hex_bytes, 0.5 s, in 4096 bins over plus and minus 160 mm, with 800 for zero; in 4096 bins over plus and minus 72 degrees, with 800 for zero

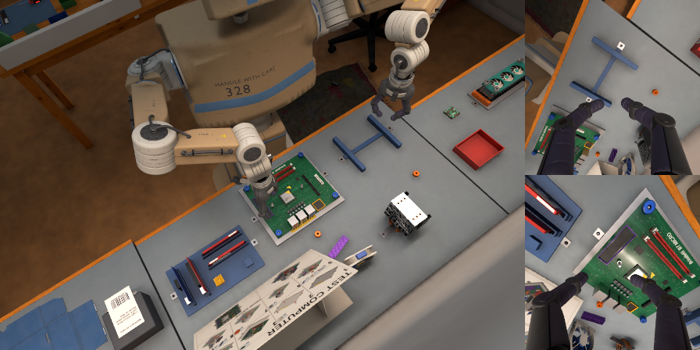R -58 968 418, 10 99 -2, 27 0 96, 63, tips 0 -45 146, 0 34 147. L 305 875 654, 0 100 0, 93 0 -38, 24, tips 0 21 146, 0 -20 146. Base. Camera 1866, -7 88 47, 100 8 0

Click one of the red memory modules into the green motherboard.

90662B7F08757ACB01C458008DB80080077B802800800800800800800CE5800800800800800800800800800
